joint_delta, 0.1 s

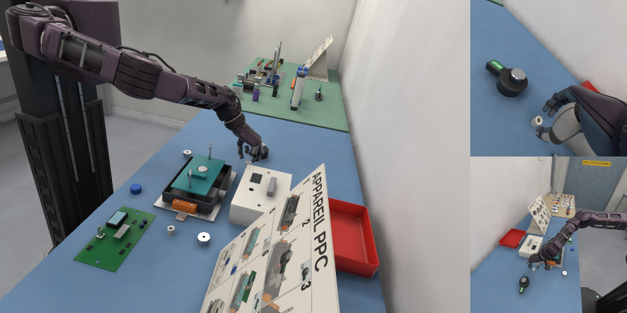R joints 83 3 -109 74 49 -57 79, 569 108 898, 0 0 -100, 98 21 0, 26, tips 12 20 105, 20 59 106, 5 58 105, -8 34 55, -18 33 50. Torso joints 702. Base. Camera 817 -650 1358, -31 81 -50, 90 42 11

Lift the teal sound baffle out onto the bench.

R543585484595534573401499t500500500i500500499m500500500r500500500l500500500 B500500500
